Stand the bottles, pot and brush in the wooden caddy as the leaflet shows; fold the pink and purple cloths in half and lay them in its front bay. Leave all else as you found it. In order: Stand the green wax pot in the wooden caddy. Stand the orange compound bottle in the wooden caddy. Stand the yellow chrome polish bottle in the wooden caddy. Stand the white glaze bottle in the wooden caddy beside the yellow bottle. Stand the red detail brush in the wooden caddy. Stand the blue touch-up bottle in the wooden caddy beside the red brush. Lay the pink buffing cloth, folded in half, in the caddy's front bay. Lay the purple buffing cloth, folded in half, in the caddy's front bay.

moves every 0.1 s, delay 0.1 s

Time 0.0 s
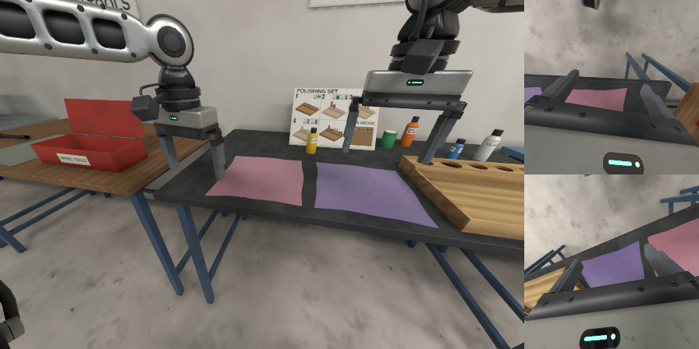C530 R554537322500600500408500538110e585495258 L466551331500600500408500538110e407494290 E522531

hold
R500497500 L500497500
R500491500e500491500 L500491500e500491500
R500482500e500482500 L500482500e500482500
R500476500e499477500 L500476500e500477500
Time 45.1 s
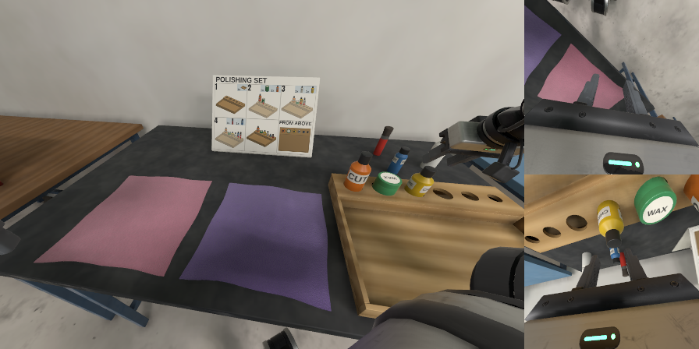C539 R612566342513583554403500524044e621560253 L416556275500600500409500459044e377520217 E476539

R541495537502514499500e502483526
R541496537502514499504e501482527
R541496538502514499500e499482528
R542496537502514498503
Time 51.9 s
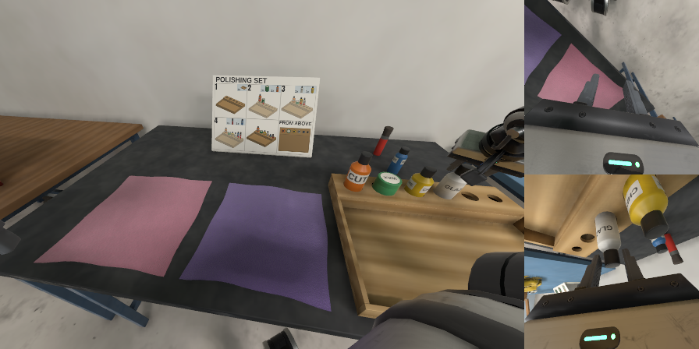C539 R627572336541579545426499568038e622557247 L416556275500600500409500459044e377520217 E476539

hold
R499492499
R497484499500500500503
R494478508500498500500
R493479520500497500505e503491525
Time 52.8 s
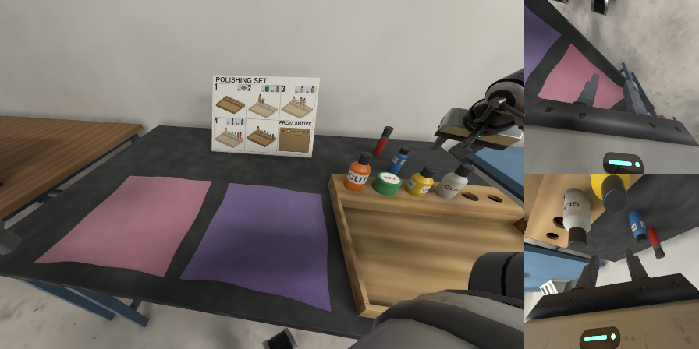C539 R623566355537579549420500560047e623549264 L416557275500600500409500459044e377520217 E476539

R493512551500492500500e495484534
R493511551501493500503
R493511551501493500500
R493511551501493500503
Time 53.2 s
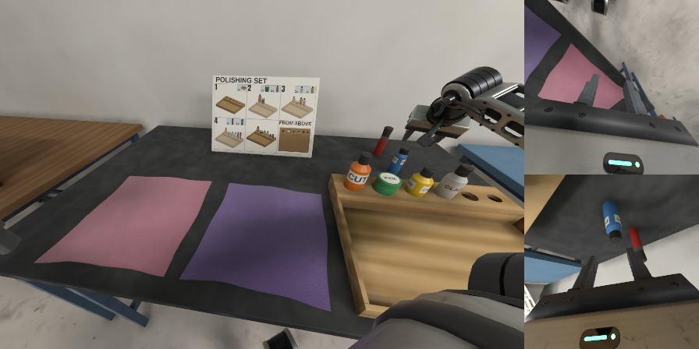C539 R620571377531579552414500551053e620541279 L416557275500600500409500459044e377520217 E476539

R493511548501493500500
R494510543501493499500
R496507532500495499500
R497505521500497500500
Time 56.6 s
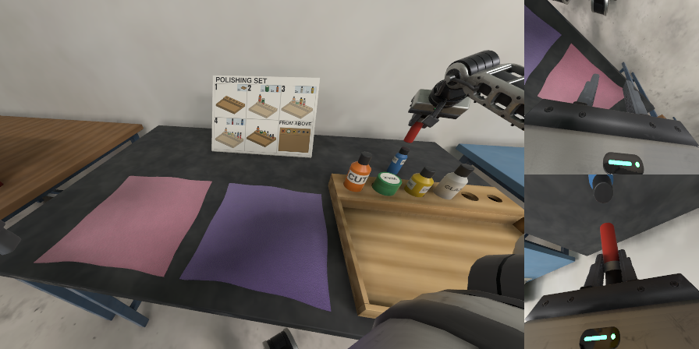C539 R630564386529579554412500548026e617537286 L416557275500600500409500459044e377520217 E476539

R520501451499504501500e510527463
R520502451499504501500e507524464
R520504452499504500500e504524464
R519509456500504500500e501523466
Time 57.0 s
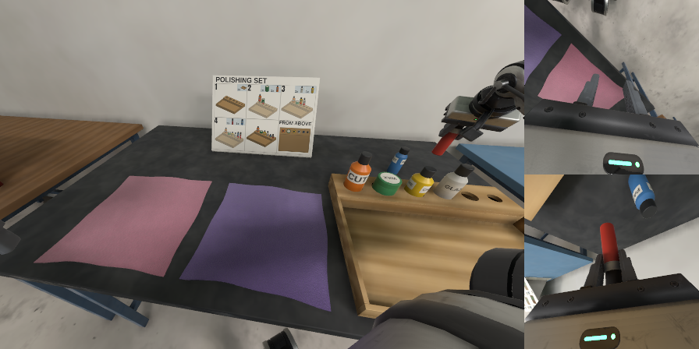C539 R639564365532579552415499553026e622549270 L416556275500600500409500459044e377520217 E476539

R516515462500503500500
R511517473
R506515485
R502508494
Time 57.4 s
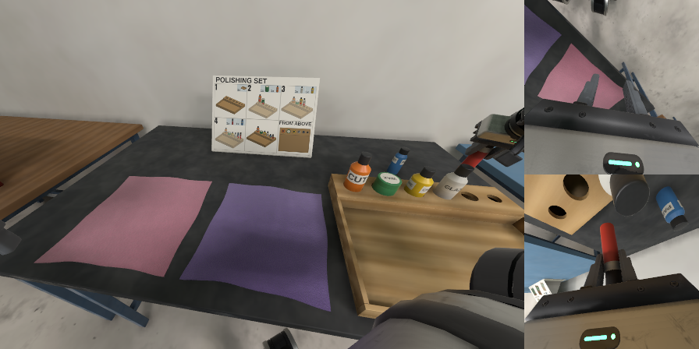C539 R646569349534579551417499556026e622557256 L416557275500600500409500459044e377520217 E476539

R501503499
R500500500
hold
B500500499
B500500489
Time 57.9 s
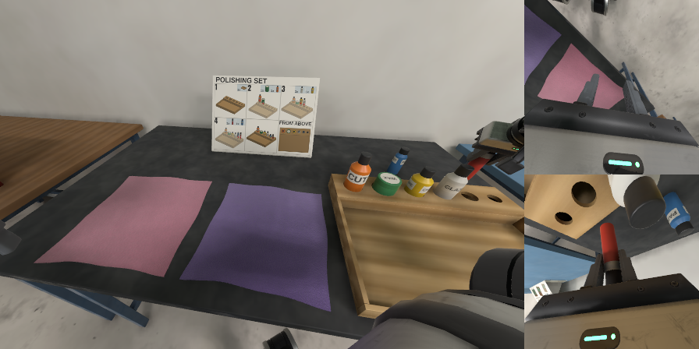C539 R647571347534579551417499556026e622558254 L416557275500600500409500459044e377520217 E476539

B500500474
R501500499 L501500501 B500500463
B500500465
B500500480
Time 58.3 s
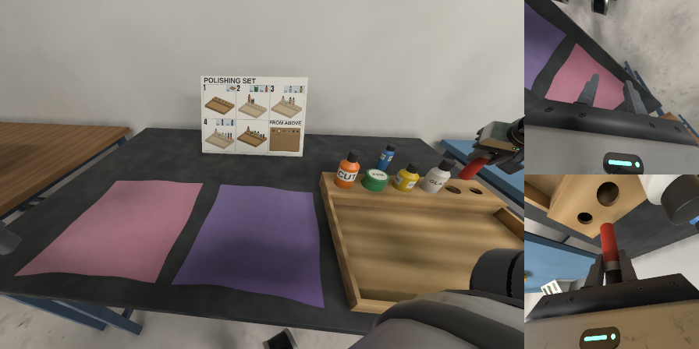C539 R647571347534579551417499556026e622558252 L417557275500600500409500459044e377520219 E476539

R499500501 L499500499
hold
hold
hold
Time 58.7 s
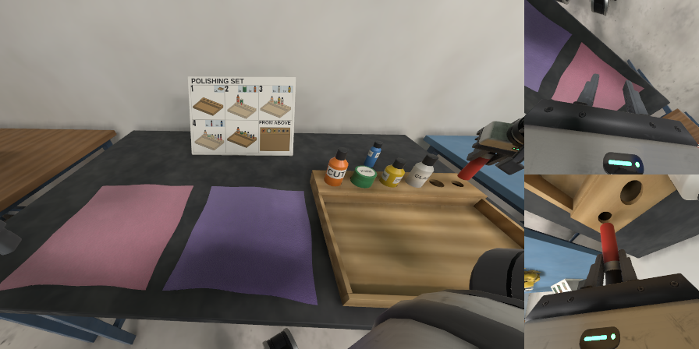C539 R647571347534579551417499556026e622558254 L416557275500600500409500459044e377520217 E476539

R500503500
R500505500
R500507500
R500507500
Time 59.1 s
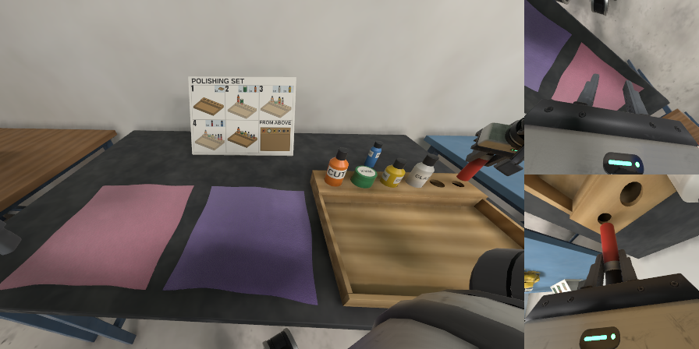C539 R647572347534579551417499556026e622558254 L416557275500600500409500459044e377520217 E476539

hold
hold
hold
R500504499
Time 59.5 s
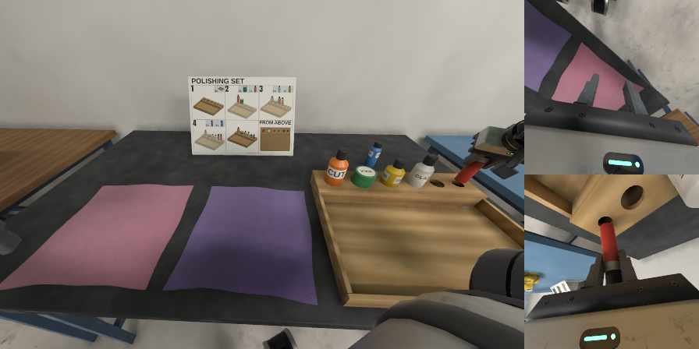C539 R647574347534579551417499556026e622558253 L416557275500600500409500459044e377520217 E476539

R500508498
R500509498
R500507499
R500507500
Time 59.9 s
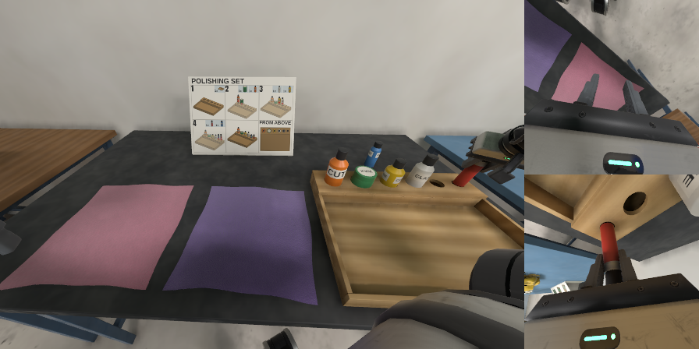C539 R647578347534579551417499556026e622559251 L416557275500600500409500459044e377520217 E476539

R500507500e499504500
hold
hold
hold
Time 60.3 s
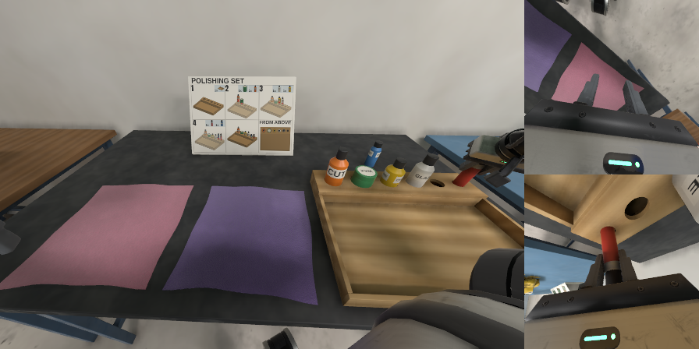C539 R647579347534579551417499556026e621560251 L416556275500600500409500459044e377520217 E476539

R500505500
R500510500
R500513500
R500513500
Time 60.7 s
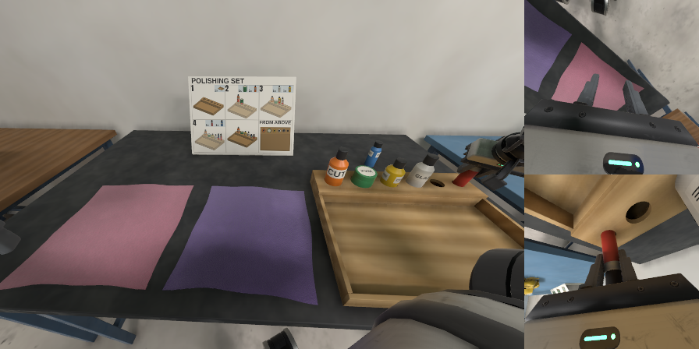C539 R647583347534579551417499556026e621560250 L416556275500600500409500459044e377520217 E476539

R500512500
R500510500500500500514e498504499
R500506500e498505500
hold
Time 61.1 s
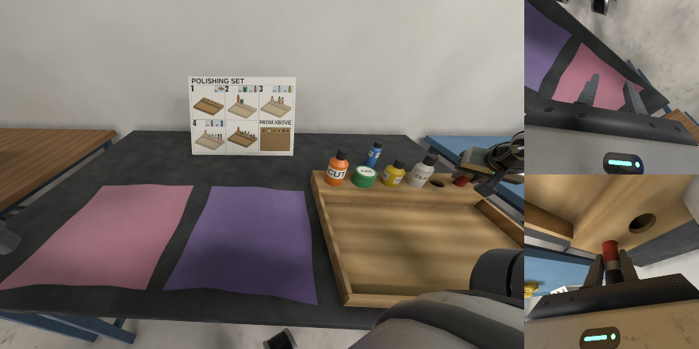C539 R647587347534579551417499556040e621562249 L416557275500600500409500459044e377520217 E476539

hold
hold
hold
R499492499
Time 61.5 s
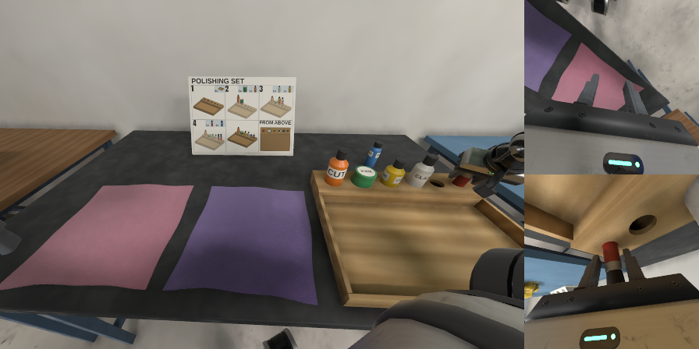C539 R647587347534579551417499556040e621562249 L416557275500600500409500459044e377520217 E476539

R499482498
R498471497e502494505
R497464497e503492509
R495459499499500500500e503491513
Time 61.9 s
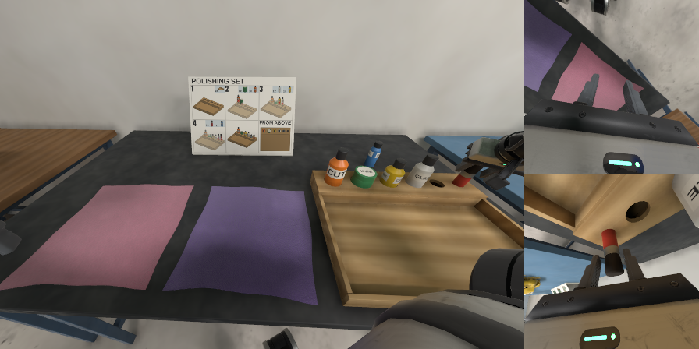C539 R646578346534579551417499556040e621560250 L416557275500600500409500459044e377520217 E476539

R492461502499500500503
R481474515498500501500
R468489527495500503506
R462497533494500503500e500480538
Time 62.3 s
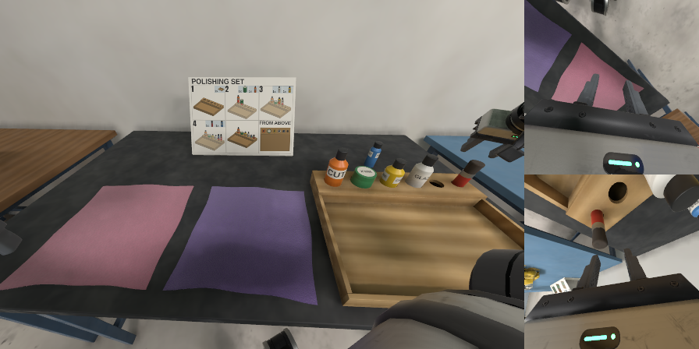C539 R638564352532582548417500556046e623552261 L416557275500600500409500459044e377520217 E476539

R461500534495500503503e497481538
R461501534495500503500
R461501533495499503503
R461501533495499503500
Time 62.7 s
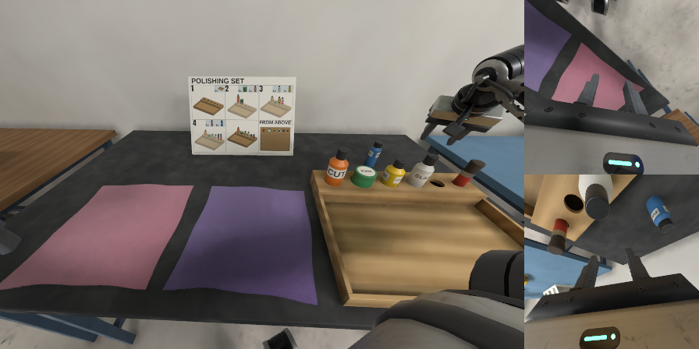C539 R623564364529586542417501556052e622545274 L416556275500600500409500459044e377520217 E476539

R462501533495500504500
R464502531496500504500
R467503528496499503503
R475503521497499502500
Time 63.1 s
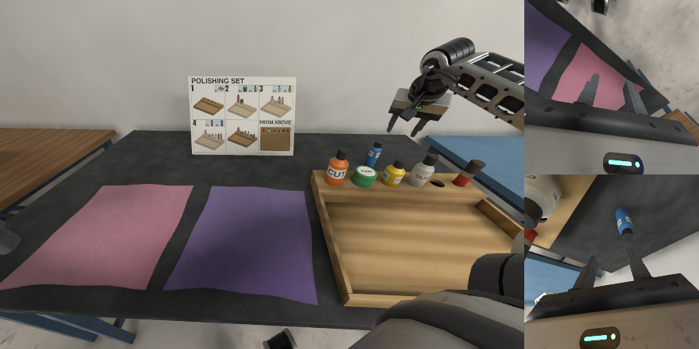C539 R607565378525590536417501556055e615535290 L416556275500600500409500459044e377520217 E476539

R484503514
R493502506500500501500
hold
hold
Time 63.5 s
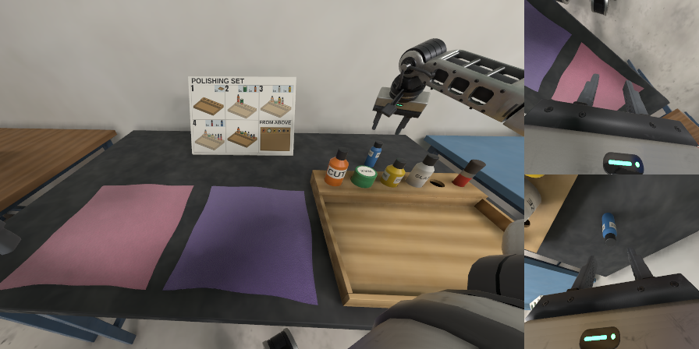C539 R601566383523591533417501555055e610532297 L416556275500600500409500459044e377520217 E476539

R501505501
R502512502
R503520503
R504524504500499500500
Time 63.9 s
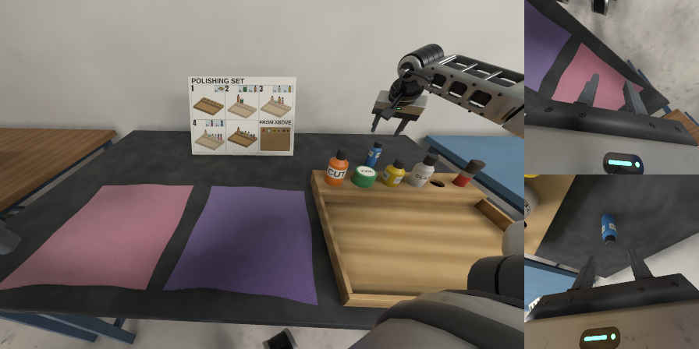C539 R601570384523591534417500555055e610532297 L416556275500600500409500459044e377520217 E476539

R504523505
R504520506
R503517506e497498503
R503513504500500500460
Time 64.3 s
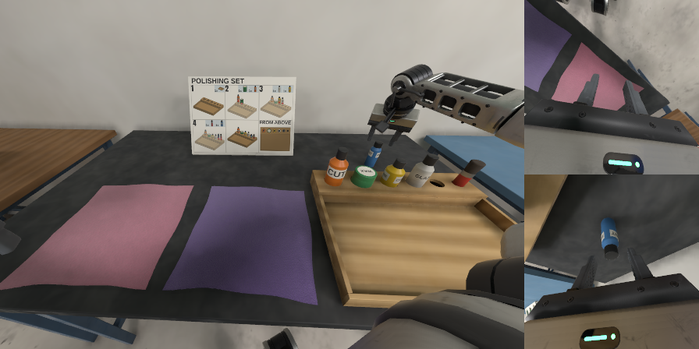C539 R603579386522591534416500555055e610533298 L416556275500600500409500459044e377520217 E476539

R502507503501500500460
R501504501500500500463
R501503501
hold
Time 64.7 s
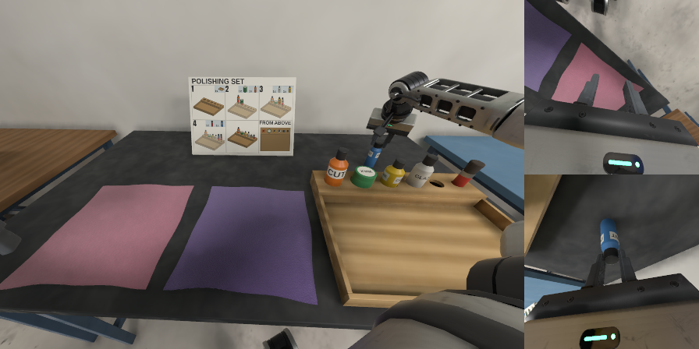C539 R604582387522591534416500555024e610533299 L416557275500600500409500459044e377520217 E476539

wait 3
R502496498
R505487495500501500500
R508473489
R511465483500502500500
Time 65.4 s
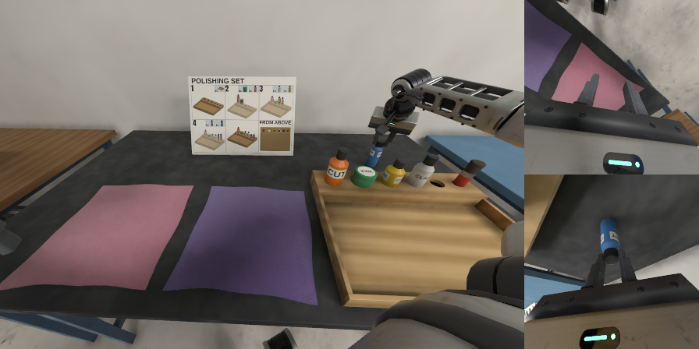C539 R605578385523591534417500555024e611533296 L416557275500600500409500459044e377520217 E476539

R517467475500503500500
R522474469500503500500
R527483463500504500500
R529492459500505500500
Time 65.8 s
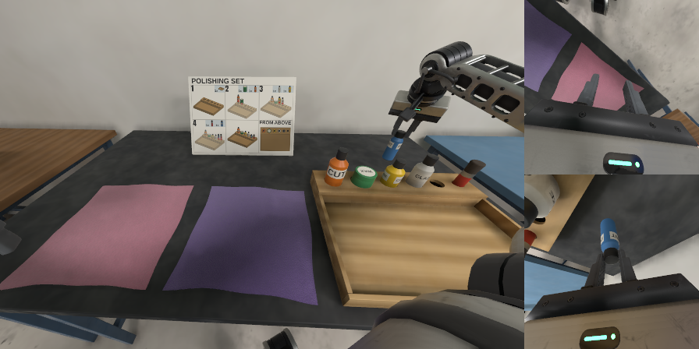C539 R613565374524591533419500558024e617537287 L416557275500600500409500459044e377520217 E476539

R529497457500505500500
R529499458500504500500e510524468
R526503463499504500500
R521507470499503500500
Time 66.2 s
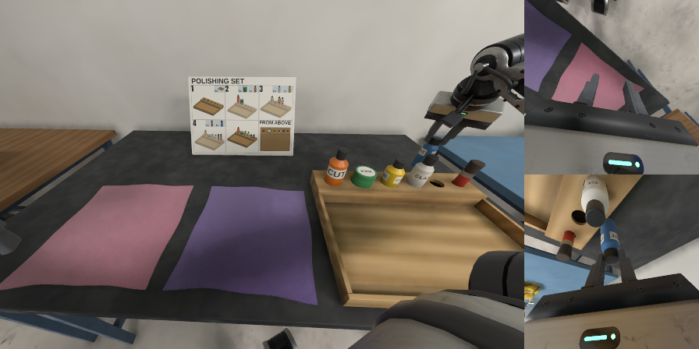C539 R624564358526591532422499563024e621544276 L416557275500600500409500459044e377520217 E476539

R515509478
R510509486
R505506493
hold
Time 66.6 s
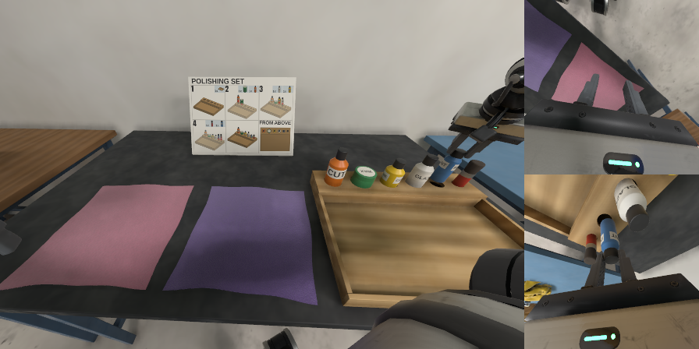C539 R631567348527591531424500565024e623550267 L416557275500600500409500459044e377520217 E476539

R500500500
hold
R500501500
R499503499
R499506498
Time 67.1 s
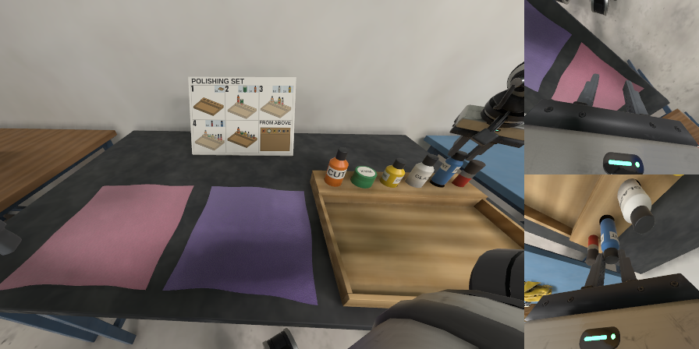C539 R631568347527591531424500565024e623550266 L416557275500600500409500459044e377520217 E476539

R500507499
R500507500
R500507500e499506499
R500507500e499506499
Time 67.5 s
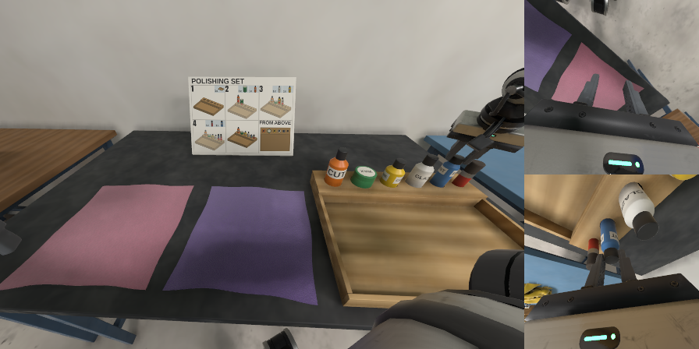C539 R631572347527591531424500565024e623552265 L416557275500600500409500459044e377520217 E476539

R500504500e500502499
hold
hold
hold
R500504500
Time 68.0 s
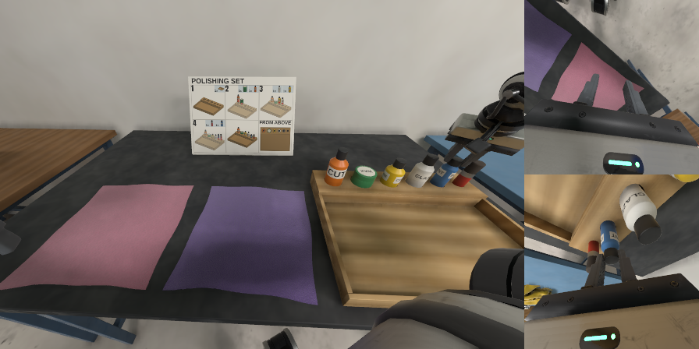C539 R631572347527591531424500565024e623552264 L416557275500600500409500459044e377520217 E476539

R500509500
R500513500
R500514500
R500512500
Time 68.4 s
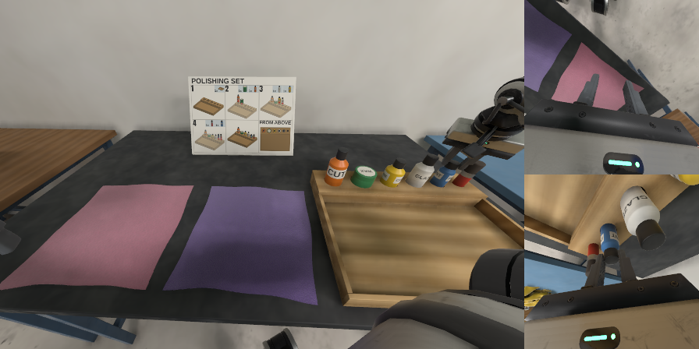C539 R631576347527591531424500565024e623552263 L416557275500600500409500459044e377520217 E476539

R500510500500500500514
hold
hold
R500500500
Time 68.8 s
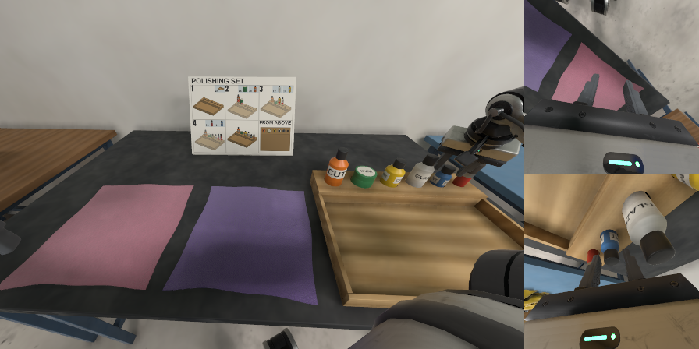C539 R631580347527591531424500565038e623553262 L416557275500600500409500459044e377520217 E476539

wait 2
R499492499
R498483498
R498470497e499499508
R498460497
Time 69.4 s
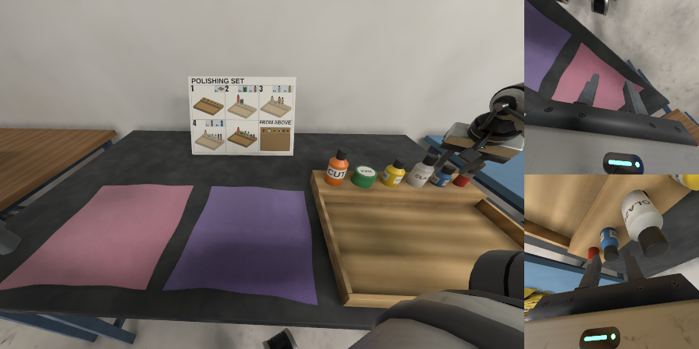C539 R631577347527591531424500565038e623552263 L416557275500600500409500459044e377520217 E476539

R499453499
R499451499500501500500e500479517
R499453500e500476515
R499458500e499478515
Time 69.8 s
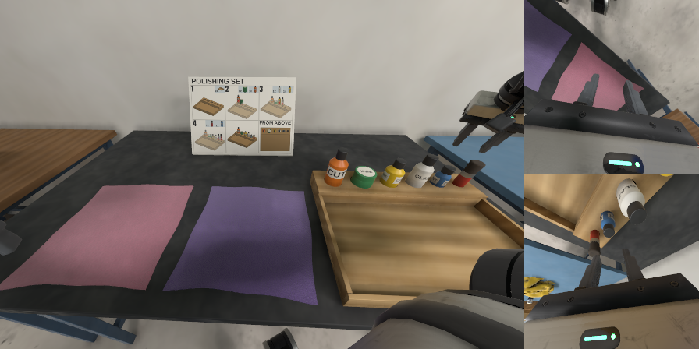C539 R630555346527591531425500566038e623544270 L416557275500600500409500459044e377520217 E476539

R500469500
R500479500
R501490500
hold
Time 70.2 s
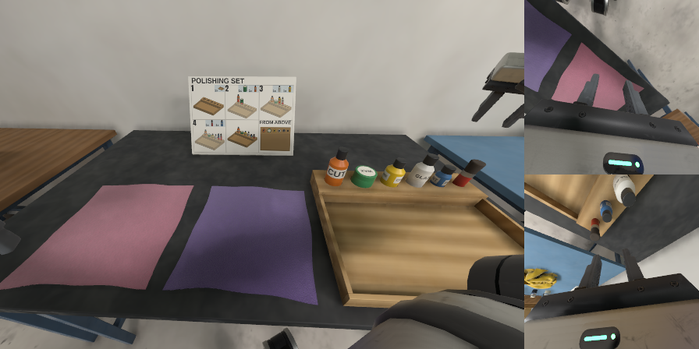C539 R630543346526591531424500566038e622540275 L416556275500600500409500459044e377520217 E476539

hold
hold
R499500501
R495499504501500501500
R488497508502500502500
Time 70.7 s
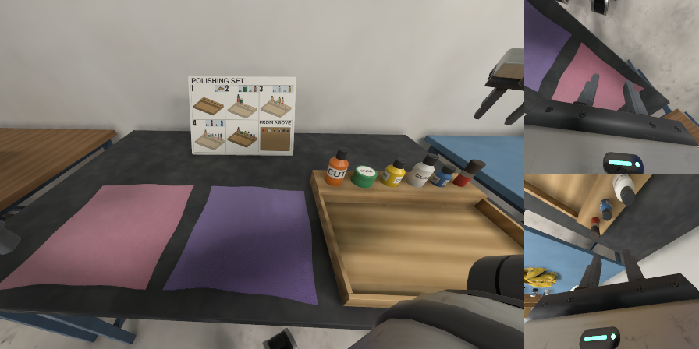C539 R630542346527591531425500566038e622540275 L416556275500600500409500459044e377520217 E476539

R479495513503500503500
R469493518504501504500
R460491521504501506500
R450490523504501508500
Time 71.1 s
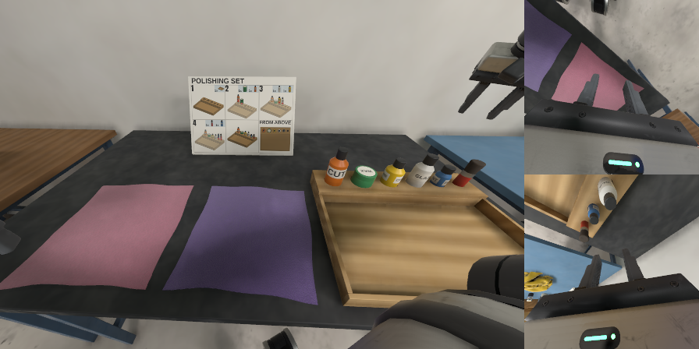C539 R619540352522591535425492566038e619537281 L416556275500600500409500459044e377520217 E476539

R441489523505502509500
R433489521504502510500
R426489518503502512500
R420490513501503513500e480481527
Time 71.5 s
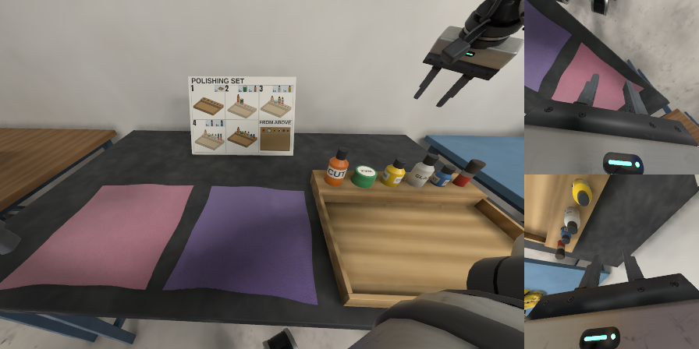C539 R597536361512591540429480567038e615533290 L416556275500600500409500459044e377520217 E476539

R415491505500503513500
R413491497498504513500
R411495489495505513500e469479528
R413498481493506511500e467478525
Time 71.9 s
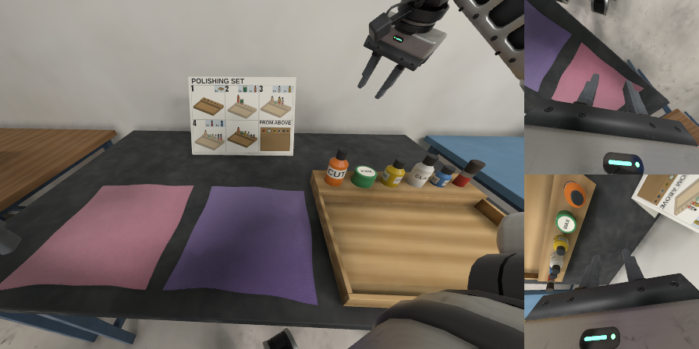C539 R561532363497592540437468571038e605525303 L416557275500600500409500459044e377520217 E476539

R417500473491506510500e465479523
R422504466490507508500e464480520
R428507461489508506500e463481517
R436508456488509504500e463482514
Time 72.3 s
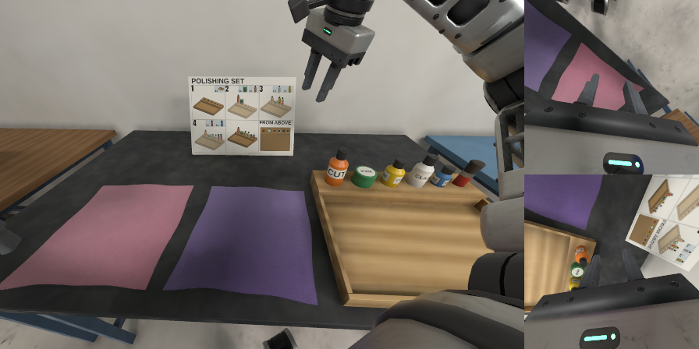C539 R525532353488595529449469580038e590516313 L416557275500600500409500459044e377520217 E476539

R445510454488510501500e463483511
R454511454489510499500e464485509
R461511456490510498500e467487506
R468511458491510497500e470489504
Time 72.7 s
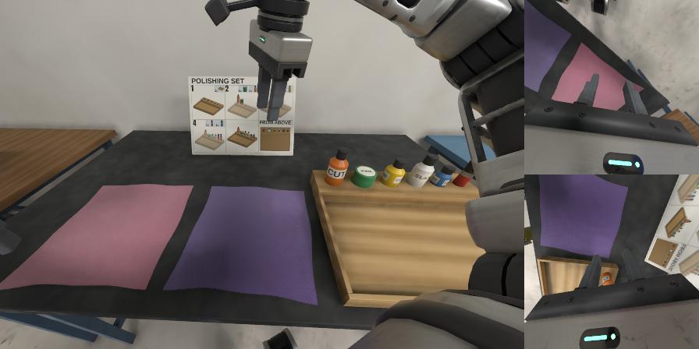C539 R501536333489598514462483591038e573508318 L416557275500600500409500459044e377520217 E476539

R475511462492509496500e473491502
R481510467494508496500e477492501
R487508473495507496500e482494500
R491506479496505497500
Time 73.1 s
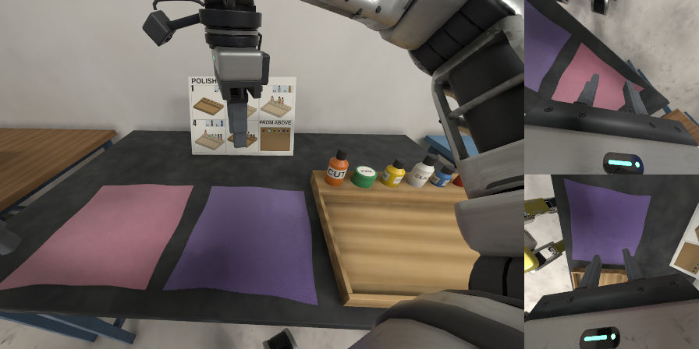C539 R489541317496600504474495596038e561504319 L416557275500600500409500459044e377520217 E476539

R494505486497503498500
R497503492499502499500
hold
hold
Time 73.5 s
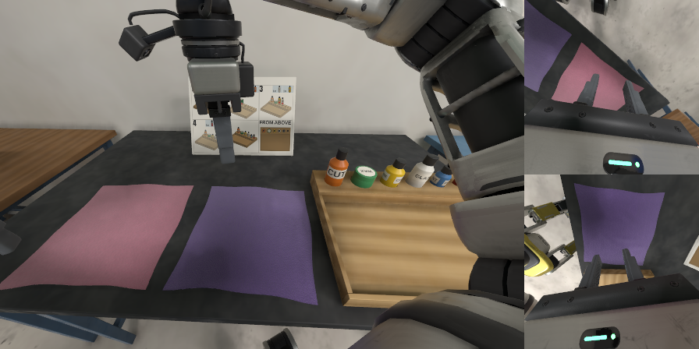C539 R486543310500600500480500598038e557503319 L416557275500600500409500459044e377520217 E476539

hold
R496502501 L498501502500503500500
R493504501500501500500 L495503505500507500500
R492506502 L492505509500511500500
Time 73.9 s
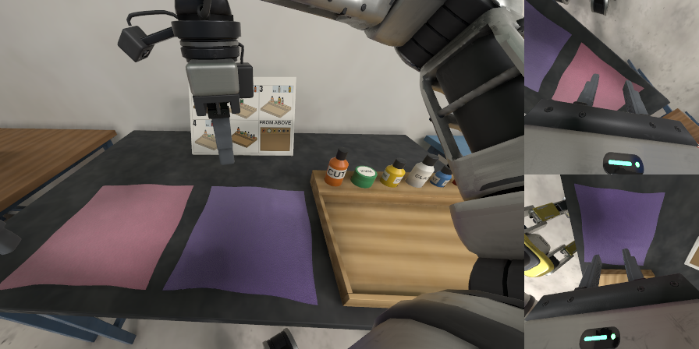C539 R485544310500600500480500598038e555503319 L416557275500600500408500462044e377520218 E476539

R492506502500501500500 L490506512500514500500
R489507503500501500500 L488506514500517500500
R486509503500502500500 L487507515500518500500
R483511503 L487508515500518500500
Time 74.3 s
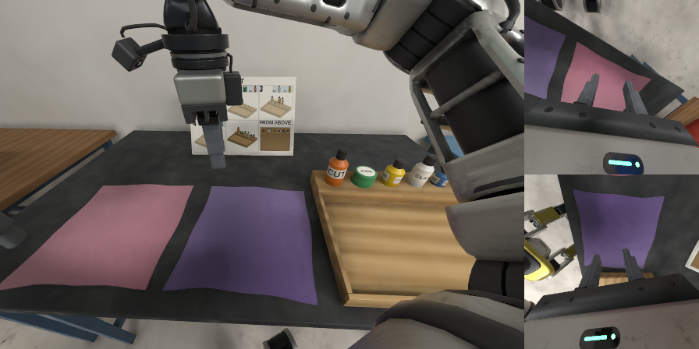C539 R481546311500600500482500598038e551504320 L411559281500600500401500483044e377522220 E476539

R483512504500502500500 L487508515500518500500
R482512504500502500500 L487507515501519500500
R481512504500502501500 L487507516501519500500
R481513504500502501500 L487507515500518500500
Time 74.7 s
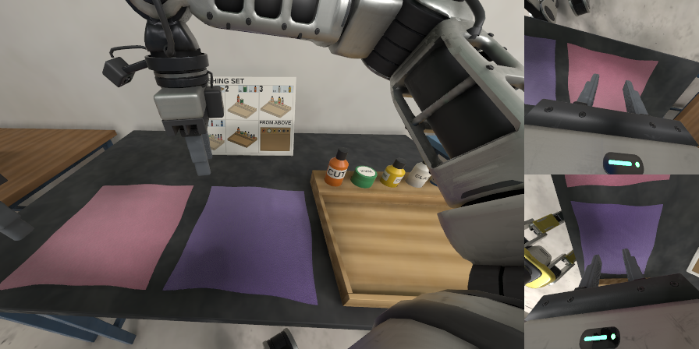C539 R475551312500600500484500599038e545505320 L406562286500600500400500507044e377524222 E476539

R481513504500503500503 L488507515500518501500e502500508
R480513504 L487507515500518500500
R480513504500502500500 L487507515501519500500
R480513504500502500500 L487508515501519500500
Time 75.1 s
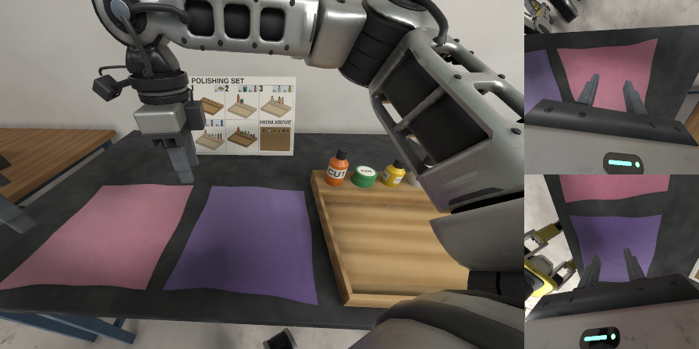C539 R465557314500600500488500599041e535508320 L400566294500600500407500537044e378525227 E476539

R480513504500503500500 L487507515500518500500
R480513504501503501500 L487507515500518500500
R481513504501502501500 L488507515500519500500
R481513504500502500500 L488507515501519501500
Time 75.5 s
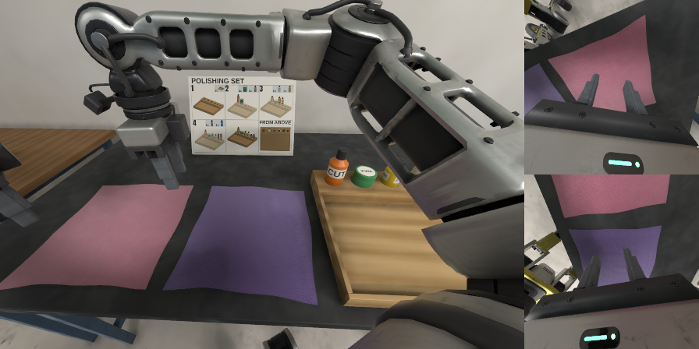C539 R457562316500600500492500600041e529511320 L395568299501600500419501559044e379526230 E476539

R480513504500502500500 L487507515501518501500
R480513504500502500500 L487508515500518500500
R480513504500502501500 L487507515500519500500e505499513
R481513504500502501500 L487507515500519500500
